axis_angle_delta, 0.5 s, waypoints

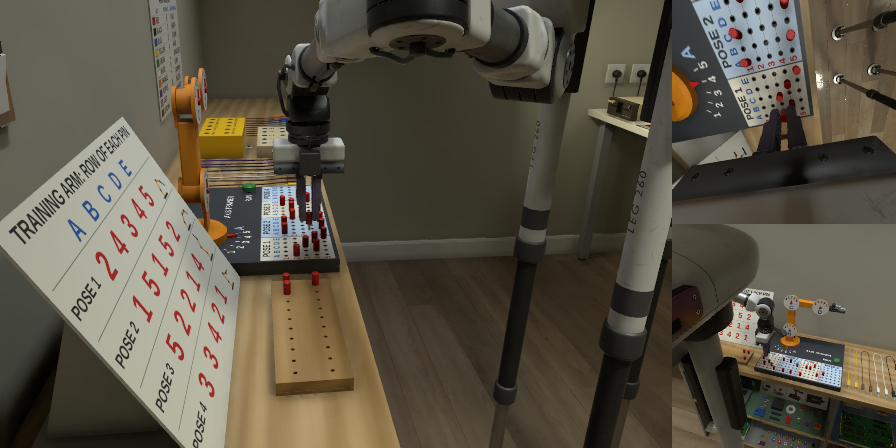R 554 -74 92, 0 0 -100, -100 0 0, 10. Camera 610 815 430, -11 -92 -37, -99 11 1

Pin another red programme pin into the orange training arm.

position: 0.3 -19.6 -0.1; rotation: -0.96 -0.26 -0.10 0.3; gripper: 0.0
